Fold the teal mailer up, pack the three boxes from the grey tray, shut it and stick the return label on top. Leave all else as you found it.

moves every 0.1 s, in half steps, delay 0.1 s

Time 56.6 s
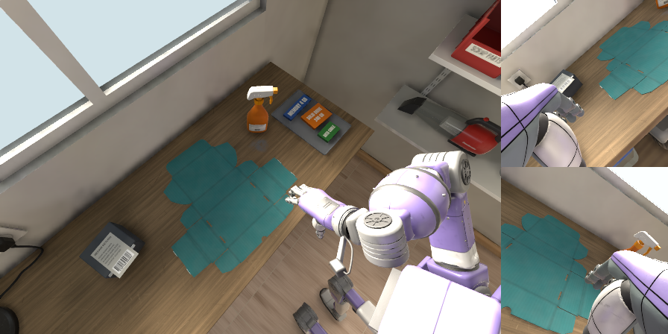C566 R536646279500600500440500580096t515488623i521606624m504606625r487607622e611621299 L476644188500600500560500420096t515512623i521394624m504394625r487393622e495655124

hold
R500496500 L500496500
R502484499e490504503 L502484499e494492505
R503468497e484500503 L502470499e492478506
R502456499501500502500e483490498 L502456499501500502500e492466506
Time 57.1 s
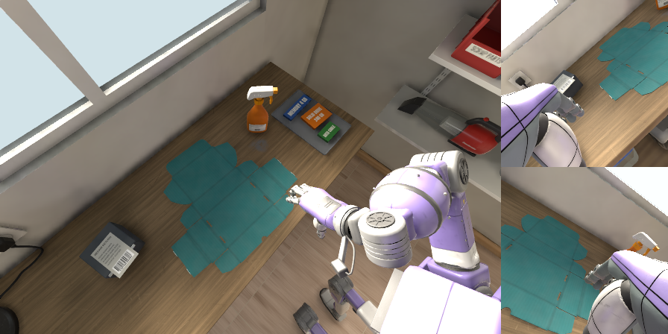C566 R536642278500600500440500580096t515488623i521606624m504606625r487607622e609621299 L476641188500600500560500420096t515512623i521394624m504394625r487393622e494652125

R500454497e483484496 L502454499e490462510
R500458500e489480496 L502458499e495462504
R498460501e493476495 L500460500e502460499
R500464500e495474494 L500462500e503462497
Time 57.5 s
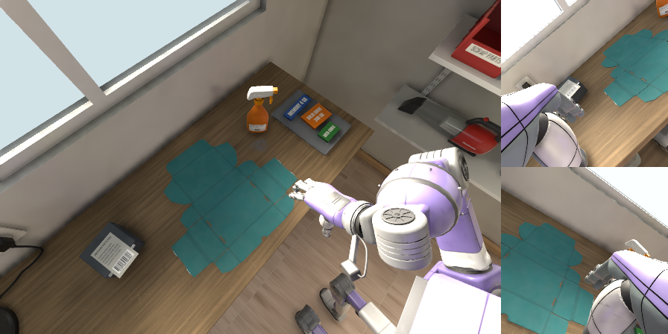C566 R536633278499600501440499580096t515488623i521606624m504606625r487607622e607618299 L477632188499600501560501420096t515512623i521394624m504394625r487393622e493646126

R500466500e496478495 L500466500e500464500
R500470500e495480497 L500470500e502470499
R500468500e495478497 L498468501e502468499
R500466500e496476495 L498466501e502464499
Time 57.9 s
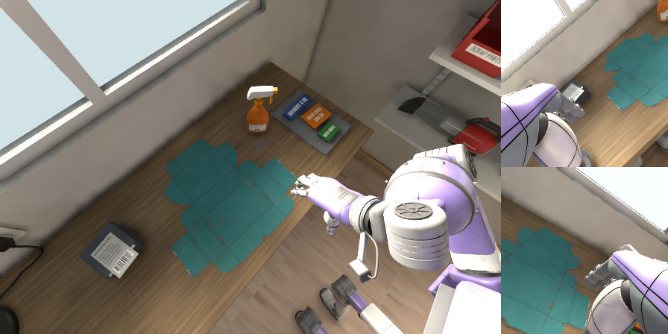C566 R536625278499600501440499580096t515488623i521606624m504606625r487607622e606612298 L476624188500600500560501420096t515512623i521394624m504394625r487393622e493636126

R498466501e496476495 L500464500e502464499
R498468501e496476495 L500468500e502466499
R500468500e496476495 L500468500e502466499
R500466500e499472496 L498466501e502466499
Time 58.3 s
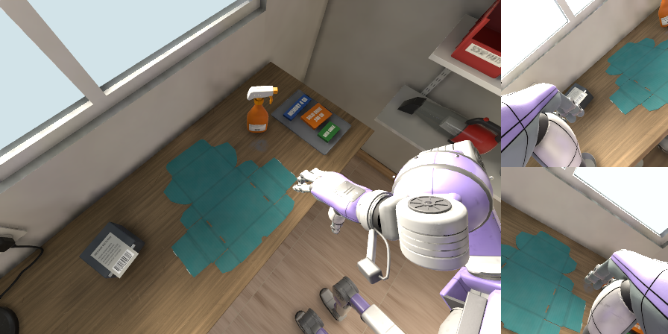C566 R536619278499600501440499580096t515488623i521606624m504606625r487607622e605608297 L476618188500600500560501420096t515512623i521394624m504394625r487393622e493631125

R500468500e499472496 L498468501e500466500
R498472501e500474497 L498470501e500468500
R498474501e500472497 L498472501e502468499
R498482501499500498500e503478500 L501482502499500498500e502476496
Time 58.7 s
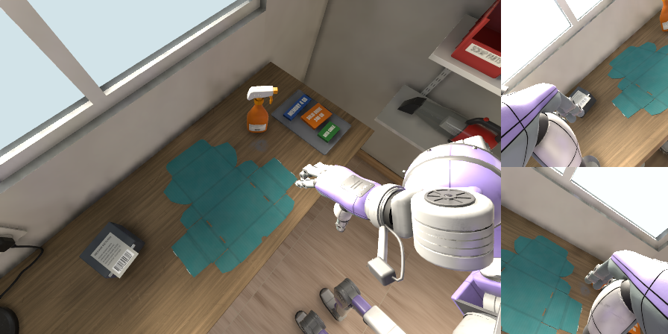C566 R536612279499600501440499580096t515488623i521606624m504606625r487607622e605602296 L476611188499600500560501420096t515512623i521394624m504394625r487393622e493623125

R500494503 Le503488497
L498500501
hold
hold
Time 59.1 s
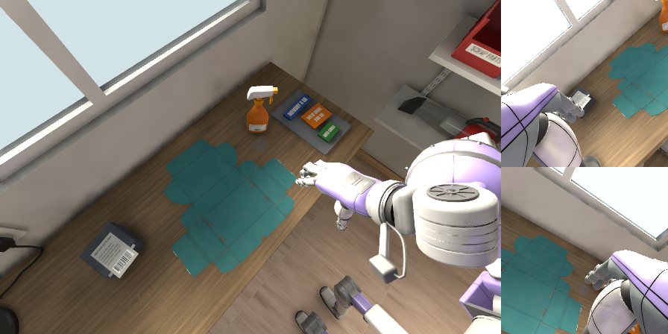C566 R536611279500600500440500580096t515488623i521606624m504606625r487607622e606599296 L476609189500600500560500420096t515512623i521394624m504394625r487393622e494620125

hold
B502500501
B510498503
B523495508
B537492513
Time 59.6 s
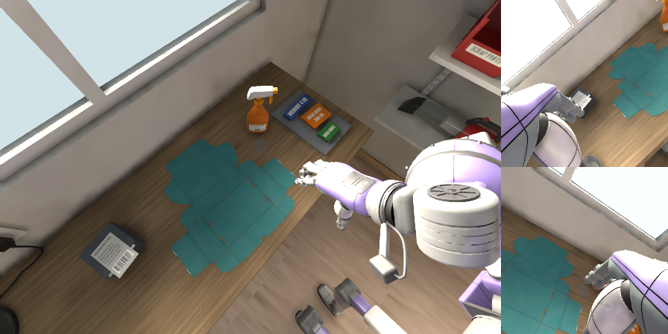C566 R535610279500600500440500580096t515488623i521606624m504606625r487607622e604599297 L476609189500600500560500420096t515512623i521394624m504394625r487393622e493620126

B548490517
B556489519
B558489520
B556489519
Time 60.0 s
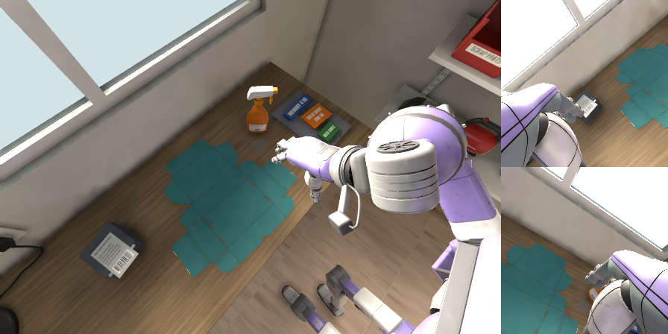C566 R522611294500600500436500577096t515488623i521606624m504606625r487607622e591599314 L467609201500600500564500423096t515512623i521394624m504394625r487393622e487620138

B551489518
B543491515
B531494511
B515497505
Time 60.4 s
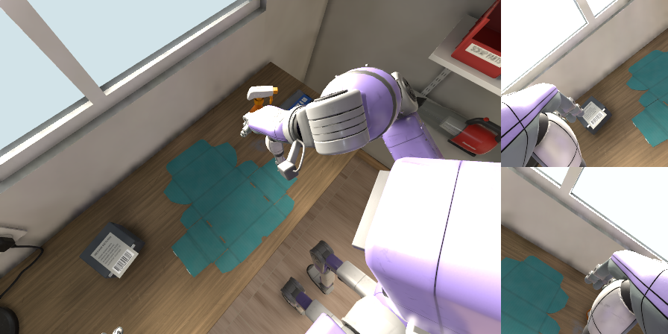C566 R506611310500600500432500574096t515488623i521606624m504606625r487607622e574599334 L456609214500600500568500426096t515512623i521394624m504394625r487393622e480620152

L504498492
hold
hold
hold
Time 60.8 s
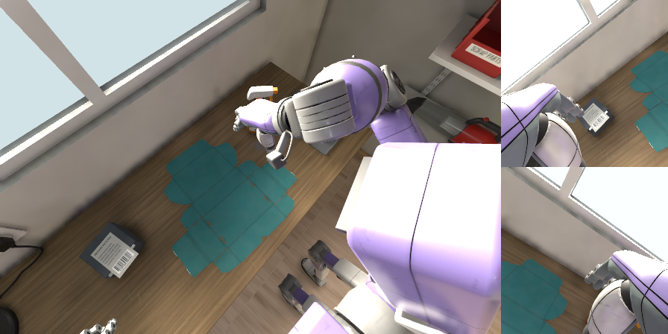C566 R504610312500600500432500573096t515488623i521606624m504606625r487607622e571599337 L454609215500600500568500427096t515512623i521394624m504394625r487393622e479620154

hold
hold
hold
hold
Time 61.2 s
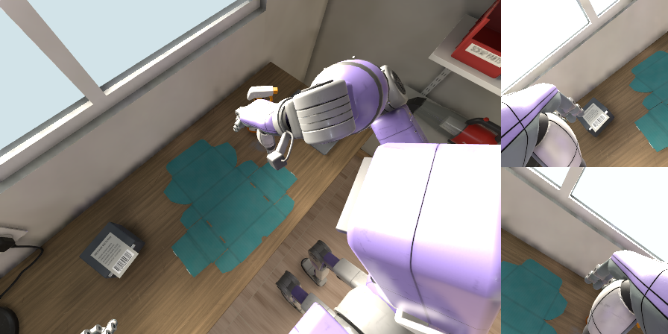C566 R504611312500600500432500573096t515488623i521606624m504606625r487607622e571599337 L454609216500600500568500427096t515512623i521394624m504394625r487393622e479620154

hold
Rm500498500
Ri498500500m500481499r500489501
Ri496500500m500456485r500458494
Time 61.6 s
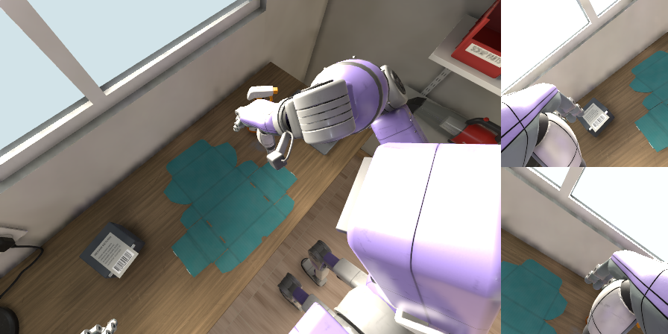C566 R504611312500600500432500573096t515488623i521606624m504606625r487607622e571599337 L454609216500600500568500427096t515512623i521394624m504394625r487393622e479620154

Ri495500500m502446462r502437467
Rm502461457r503452448
Ri498500500m502484471r502481459
Rr501497481
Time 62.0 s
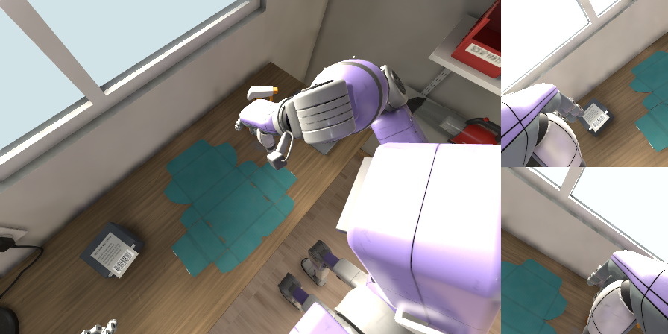C566 R504611312500600500432500573072t515488623i516604624m506545584r490540579e571599337 L454609216500600500568500427096t515512623i521394624m504394625r487393622e479620154

Rm500499494r500499493
Rm500500495r500500495
Lm500502500
Li498500500m500519499r500511501
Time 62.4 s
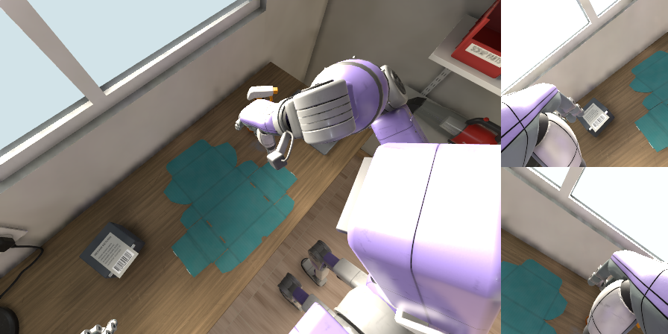C566 R504611312500600500432500573072t515488623i515606624m506543575r490540567e571599337 L454609216500600500568500427096t515512623i521394624m504394625r487393622e479620154

Li496500500m500544485r500542494
Li495500500m502554462r502563467
Lm502539457r503549448
Li498500500m502516471r502521458
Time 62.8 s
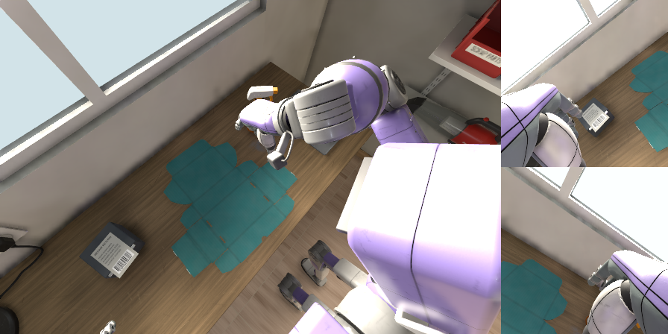C566 R504611312500600500432500573072t515488623i515606624m506543574r490540566e571599337 L454609216500600500568500427080t515512623i517394624m504441607r488440612e479620154

Lr501502478
Lm500501494
Lm500500495r500499496
hold
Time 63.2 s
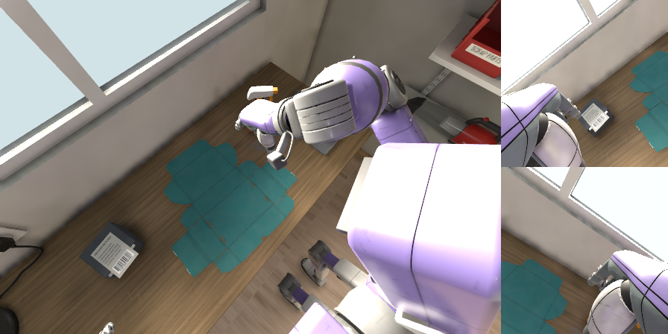C566 R504611312500600500432500573072t515488623i515606624m506543574r490540566e571599337 L454609216500600500568500427072t515512623i515395624m506457578r490460567e479620154

L499502498
L495506497500502497500
L491510495502504493500
L486514493504504492500
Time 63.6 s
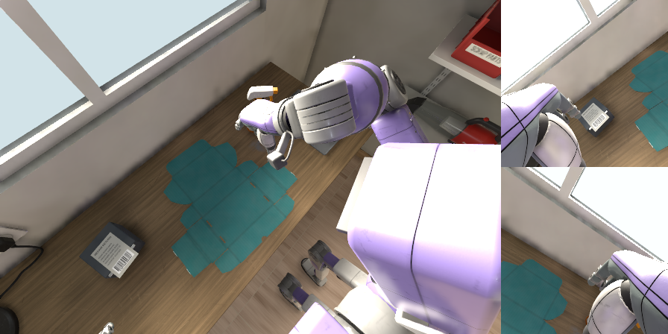C566 R504611312500600500432500573072t515488623i515606624m506543574r490540566e571599337 L454610215501600500568499427072t515512623i515394624m506457574r490460566e479621154

L484518493504506492500
Re500500500 L481522492505508491500e500524500
L477528491507510489500e498528504
L474534490510510487500e500532503
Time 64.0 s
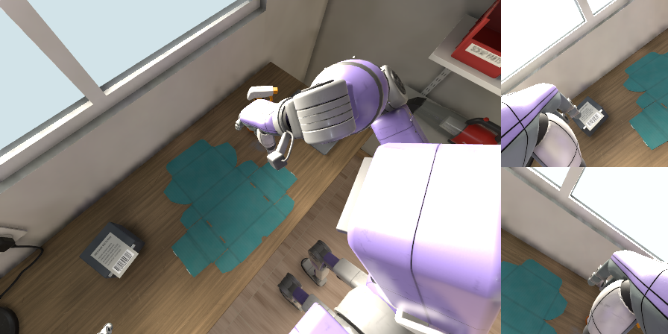C566 R504611312500600500432500573072t515488623i515606624m506543574r490540566e571599337 L450614214509600503564497423072t515512623i515394624m506457574r490460566e479626154

L472540494510512484500e501532502
L470544499510514484500e498536507
L470550504513516484500e495540512
L469554510516520484500e494542515
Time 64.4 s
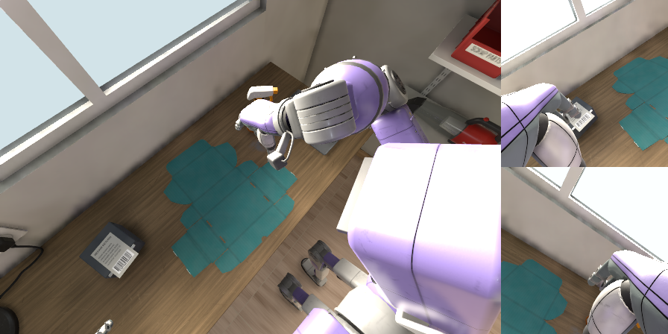C566 R504611312500600500432500573072t515488623i515606624m506543574r490540566e571599337 L444623213521597509555496417072t515512623i515394624m506457574r490460566e479633155

L470564517516522484500e492548522
L470566527517522486500e489544527
L472568539520524486500e487546534
L475572549520526486500e485546541
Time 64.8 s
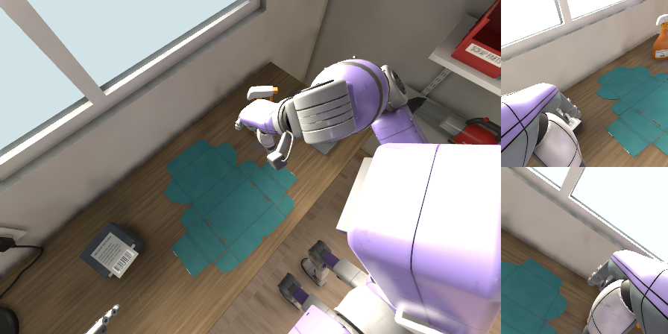C566 R504610312500600500432500573072t515488623i515606624m506543574r490540566e571599337 L439636218534592516541501409072t515512623i515394624m506457574r490460566e476643161

L478572562521528488500e483542548
L483570571521528491500e479536553
L489568581521530493500e479532559
L493566592519530495500e477526566
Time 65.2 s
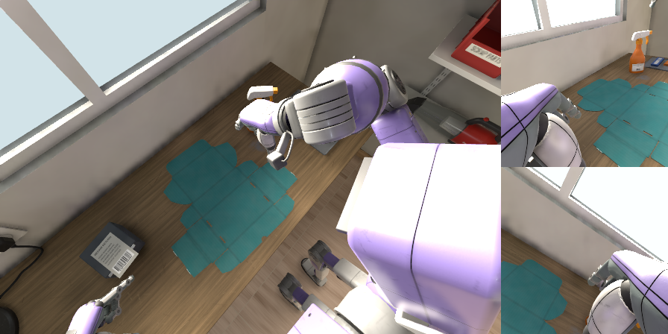C566 R504610312500600500432500573072t515488623i515606624m506543574r490540566e571599337 L435649230545587521524511403072t515512623i515394624m506457574r490460566e473649169

L499560599519530498500e476520572
L504552603516530500500e477512573
L510546606515530503500e477502576
L513540606514530507500e478494577
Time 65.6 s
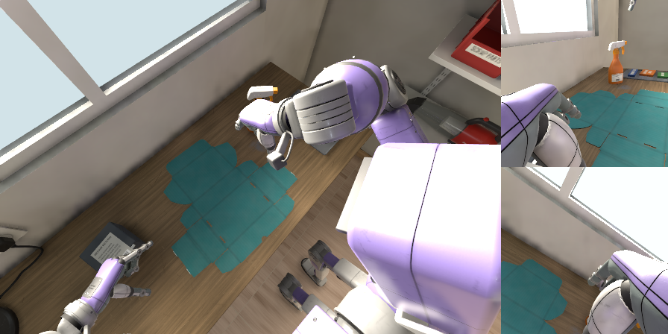C566 R504611312500600500432500573072t515488623i515606624m506543574r490540566e571599337 L435662251553582521501524403072t515512623i515394624m506457574r490460566e468653185

L516532604510528510500e480486576
L518526597507526512500e483480574
L515520591507526515500e487472573
L515516584505524519500e488468570
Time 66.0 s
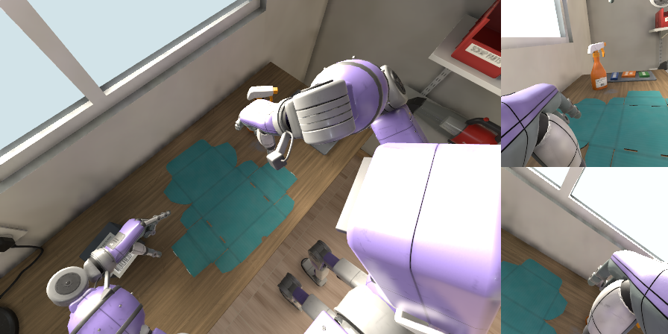C566 R504611312500600500432500573072t515488623i515606624m506543574r490540566e571599337 L439669273552584516479531407072t515512623i515394624m506457574r490460566e464650202

L510508575505522522500e491464562
L505504566503520523500e494460559
L502498558502518524500e496458555
L497496549500516526500e500458550
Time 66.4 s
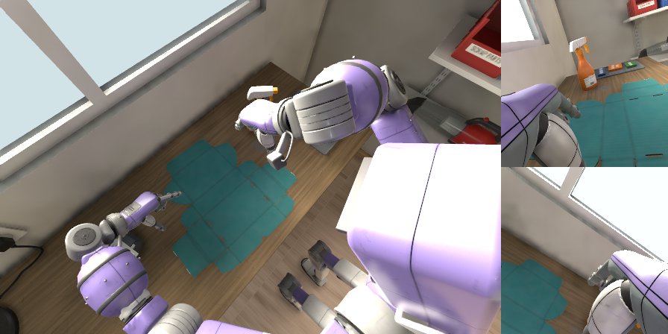C566 R504610312500600500432500573072t515488623i515606624m506543574r490540566e571599337 L441672291540591510456529415072t515512623i515394624m506457574r490460566e462640220

L493492542499514524500e501458546
L488488533499512524500e502458540
L486484527499510524500e503460532
L485482523499510524500e504466530
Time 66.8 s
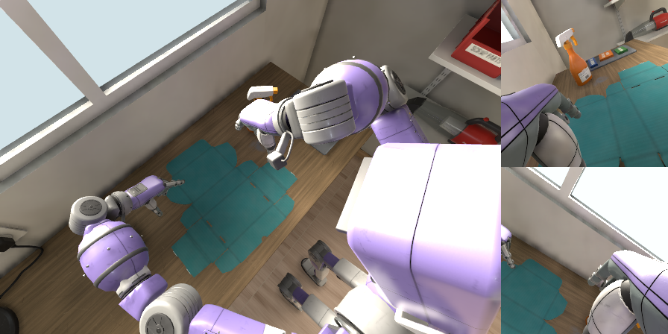C566 R504611312500600500432500573072t515488623i515606624m506543574r490540566e571599337 L439670298525596507444521419072t515512623i515394624m506457574r490460566e463633227

L484484518499508521500e505470525
L486484514498506517500e507474521
L488484510499504514500e504476515
L491488508499504511500e505478509
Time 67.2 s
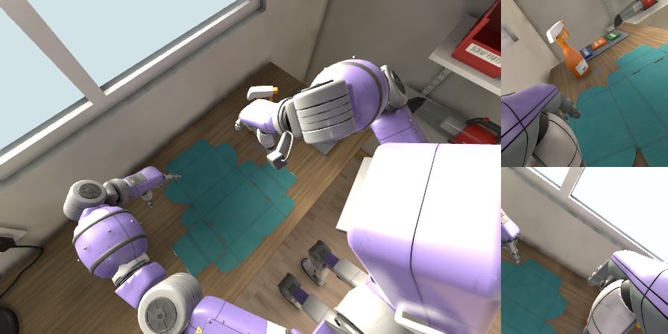C566 R504611312500600500432500573072t515488623i515606624m506543574r490540566e571599337 L435667302511599505437511423072t515512623i515394624m506457574r490460566e464627233

L493492504501502507500
L494496502501502504500
hold
L501500502500500500500
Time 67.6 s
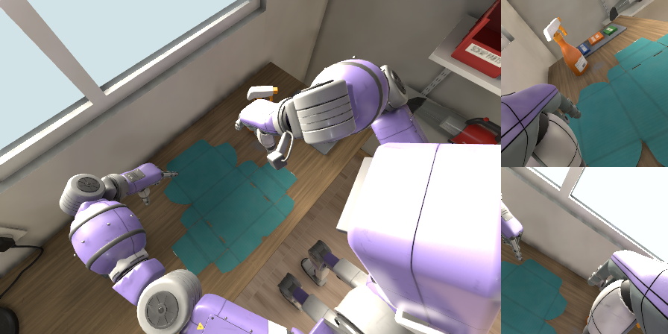C566 R504611312500600500432500573072t515488623i515606624m506543574r490540566e571599337 L433665303505600505435507424072t515512623i515394624m506457574r490460566e464623235

hold
hold
R479534507500490500500t500504501i500497501e512504508 L500510500t500496501i500503501
R456570513500480500500t500509502i500491502e520510515 L500518500t500491502i500509502
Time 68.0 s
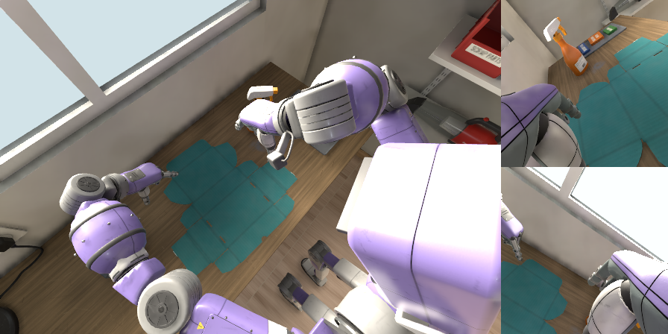C566 R503611312500600500431500572072t515488623i515605624m506543574r490540566e572599337 L434665304505600505435507424072t515512623i515395624m506457574r490460566e464624235

R447586518500476500500t500512501i500489501e509526514 L500524500t500488501i500511501
R447586518500476500500t500512499i500488498e501544514 L501524502t500488500i500512499
R447586518500476500500t500510495i500489492e495556512 L501522502t500490495i500511492
R449586516498476501500t500510489i500488485e492554509 L500522500t500490489i500513485
